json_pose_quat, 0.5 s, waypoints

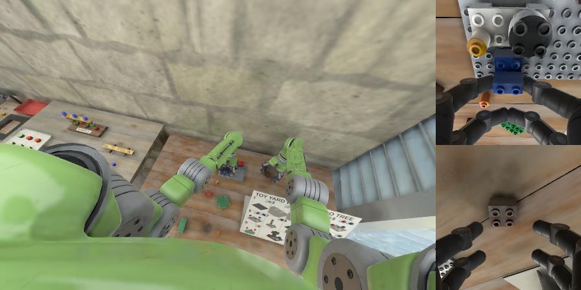R 484 -202 48, -29 18 -94, -54 -84 0, 53, tips 18 -35 146, 18 35 147, -18 35 146, -18 -35 146. L 430 52 54, -36 2 -93, -3 -100 -1, 25, tips 19 20 146, 18 -21 146, -18 -5 140, -18 5 140. Base. Camera 101 17 894, 51 14 -85, 25 -97 0
{"right": {"position": [0.484, -0.202, 0.048], "rotation": [0.048, -0.944, 0.280, 0.166], "gripper": 0.053, "thumb": [0.018, -0.035, 0.146], "index": [0.018, 0.035, 0.147], "middle": [-0.018, 0.035, 0.146], "ring": [-0.018, -0.035, 0.146]}, "left": {"position": [0.430, 0.052, 0.054], "rotation": [0.007, -0.983, 0.015, 0.182], "gripper": 0.025, "thumb": [0.019, 0.020, 0.146], "index": [0.018, -0.021, 0.146], "middle": [-0.018, -0.005, 0.140], "ring": [-0.018, 0.005, 0.140]}, "base": [0.000, 0.000, 0.000]}

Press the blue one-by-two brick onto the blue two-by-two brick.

{"right": {"gripper": 0.054, "ring": [-0.018, -0.034, 0.146]}, "left": {"position": [0.428, 0.053, 0.044], "rotation": [0.007, -0.983, 0.020, 0.181], "gripper": 0.010, "thumb": [0.019, -0.005, 0.133], "index": [0.018, 0.015, 0.127], "middle": [-0.018, 0.013, 0.129], "ring": [-0.018, -0.014, 0.129]}, "base": [0.000, 0.000, 0.001]}
